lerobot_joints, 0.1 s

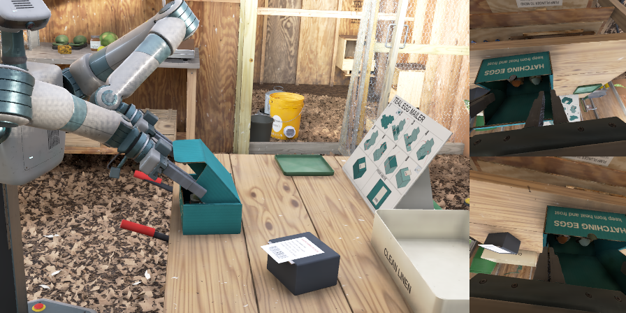R joints 121 38 -123 133 -141 54 98, 630 -99 964, 73 31 -61, -37 93 2, 2. L joints 125 3 -111 130 -103 98 148, 532 48 988, 72 33 -61, -42 91 -1, 16. Torso joints 580. Base. Camera 1038 -1306 1510, -24 91 -33, 96 27 5
{"right_j1.pos": 120.9, "right_j2.pos": 38.0, "right_j3.pos": -123.2, "right_j4.pos": 133.2, "right_j5.pos": -141.4, "right_j6.pos": 54.2, "right_j7.pos": 98.1, "right_grip.pos": 2, "left_j1.pos": 124.8, "left_j2.pos": 3.4, "left_j3.pos": -111.2, "left_j4.pos": 130.3, "left_j5.pos": -103.4, "left_j6.pos": 98.4, "left_j7.pos": 148.1, "left_grip.pos": 12, "t1.pos": 579.8, "forward.pos": 0.0, "left.pos": 0.0, "turn_left.pos": 0.0}

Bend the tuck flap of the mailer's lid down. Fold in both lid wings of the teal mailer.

{"right_j1.pos": 120.9, "right_j2.pos": 37.7, "right_j3.pos": -123.3, "right_j4.pos": 133.0, "right_j5.pos": -141.0, "right_j6.pos": 54.3, "right_j7.pos": 97.9, "right_grip.pos": 3, "left_j1.pos": 128.1, "left_j2.pos": 7.9, "left_j3.pos": -109.2, "left_j4.pos": 134.2, "left_j5.pos": -101.7, "left_j6.pos": 94.3, "left_j7.pos": 139.6, "left_grip.pos": 12, "t1.pos": 579.5, "forward.pos": 0.0, "left.pos": 0.1, "turn_left.pos": 0.0}
